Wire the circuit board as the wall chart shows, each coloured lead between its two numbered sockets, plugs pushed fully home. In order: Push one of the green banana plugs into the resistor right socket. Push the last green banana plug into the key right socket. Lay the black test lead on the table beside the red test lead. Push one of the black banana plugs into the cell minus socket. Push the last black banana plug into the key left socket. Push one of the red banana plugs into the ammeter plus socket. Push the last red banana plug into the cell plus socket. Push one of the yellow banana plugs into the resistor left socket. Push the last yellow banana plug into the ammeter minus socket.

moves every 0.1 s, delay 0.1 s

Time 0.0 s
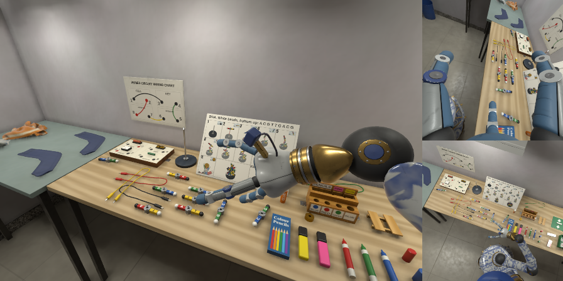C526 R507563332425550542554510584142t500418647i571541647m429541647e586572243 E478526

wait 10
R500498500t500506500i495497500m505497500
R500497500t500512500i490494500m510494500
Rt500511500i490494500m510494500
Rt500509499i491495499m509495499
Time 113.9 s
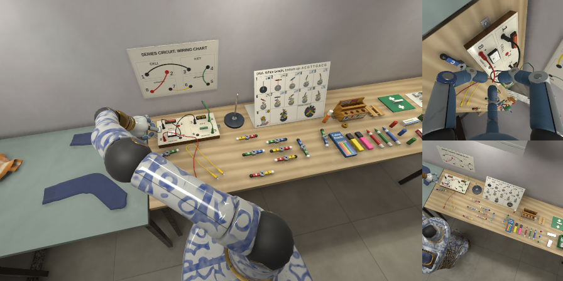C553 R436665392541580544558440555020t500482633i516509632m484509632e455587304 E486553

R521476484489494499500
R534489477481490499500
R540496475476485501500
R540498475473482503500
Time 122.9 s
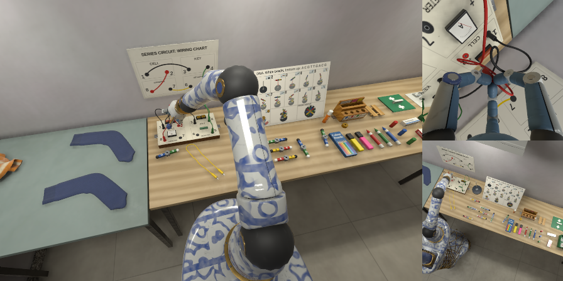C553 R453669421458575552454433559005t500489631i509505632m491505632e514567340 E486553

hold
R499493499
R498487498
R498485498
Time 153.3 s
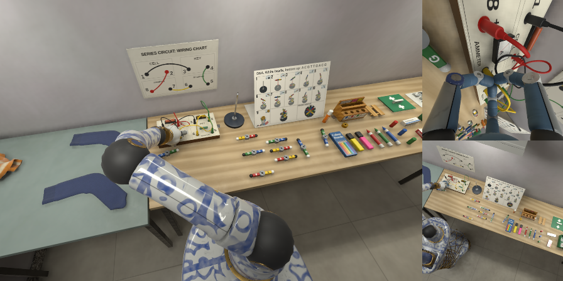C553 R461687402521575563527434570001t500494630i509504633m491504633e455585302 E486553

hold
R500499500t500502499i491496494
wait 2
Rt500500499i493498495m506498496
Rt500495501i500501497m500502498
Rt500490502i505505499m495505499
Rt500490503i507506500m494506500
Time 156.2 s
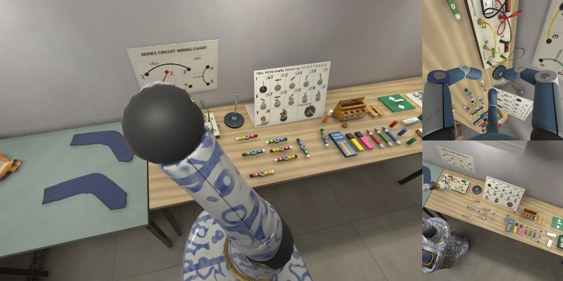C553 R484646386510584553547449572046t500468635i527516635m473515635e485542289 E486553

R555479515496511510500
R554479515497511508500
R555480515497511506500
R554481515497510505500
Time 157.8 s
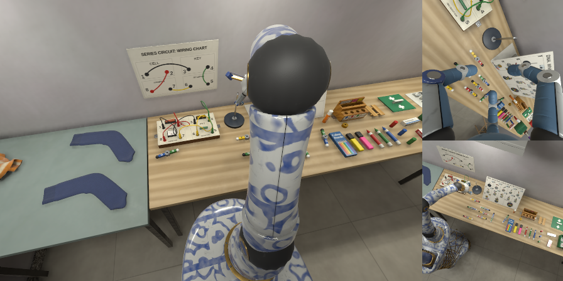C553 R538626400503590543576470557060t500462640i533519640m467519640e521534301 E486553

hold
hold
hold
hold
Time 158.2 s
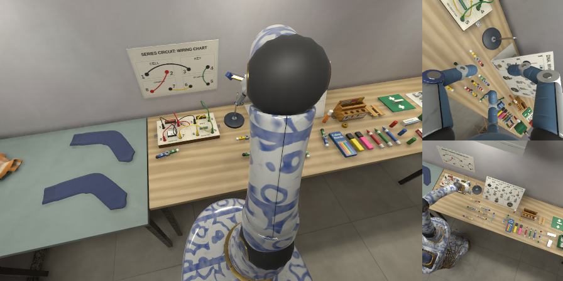C553 R538626400503590543576470557060t500462640i533519640m467519640e521534301 E486553

done
